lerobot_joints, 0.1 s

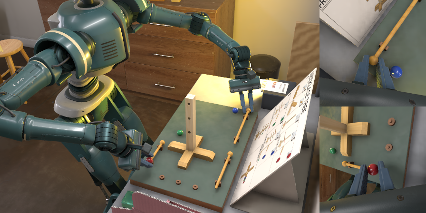R joints 26 92 -45 121 -71 43 3, 374 -298 83, 27 53 -80, 29 -84 -46, 22. L joints 66 35 -74 81 -104 59 -26, 587 117 42, 30 -40 -87, -91 -40 -13, 16. Torso joints 385. Base. Camera 778 -987 853, -37 72 -58, 91 41 -6
{"right_j1.pos": 25.8, "right_j2.pos": 92.1, "right_j3.pos": -45.5, "right_j4.pos": 121.0, "right_j5.pos": -71.3, "right_j6.pos": 43.3, "right_j7.pos": 3.2, "right_grip.pos": 20, "left_j1.pos": 66.0, "left_j2.pos": 35.2, "left_j3.pos": -74.3, "left_j4.pos": 81.0, "left_j5.pos": -104.0, "left_j6.pos": 58.8, "left_j7.pos": -26.2, "left_grip.pos": 14, "t1.pos": 385.1, "forward.pos": 0.0, "left.pos": 0.0, "turn_left.pos": 0.0}

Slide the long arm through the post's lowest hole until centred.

{"right_j1.pos": 25.6, "right_j2.pos": 91.4, "right_j3.pos": -46.4, "right_j4.pos": 116.5, "right_j5.pos": -57.2, "right_j6.pos": 42.5, "right_j7.pos": -5.8, "right_grip.pos": 0, "left_j1.pos": 66.0, "left_j2.pos": 35.1, "left_j3.pos": -74.3, "left_j4.pos": 80.9, "left_j5.pos": -104.2, "left_j6.pos": 58.6, "left_j7.pos": -26.1, "left_grip.pos": 0, "t1.pos": 385.0, "forward.pos": 0.0, "left.pos": 0.1, "turn_left.pos": 0.0}
